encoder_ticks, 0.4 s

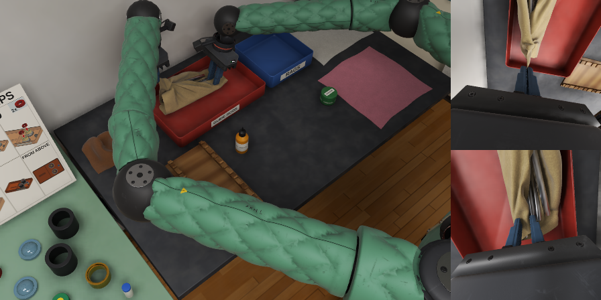R joints 82 17 -90 68 92 -72 -41, 955 56 33, 3 26 -96, 100 0 4, 18. L joints 89 35 -88 71 89 -91 -53, 973 252 143, 0 0 -100, -100 0 0, 1. Torso joints 668. Base. Camera 106 683 1091, 46 -37 -81, -62 -78 0
2987,2242,1026,2823,3094,1231,1585,18,3066,2442,1044,2861,3057,1016,1446,1,668,0,0,2048

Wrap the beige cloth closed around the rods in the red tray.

2986,2245,1026,2829,3093,1231,1588,12,3066,2442,1044,2861,3057,1016,1446,3,668,0,0,2048
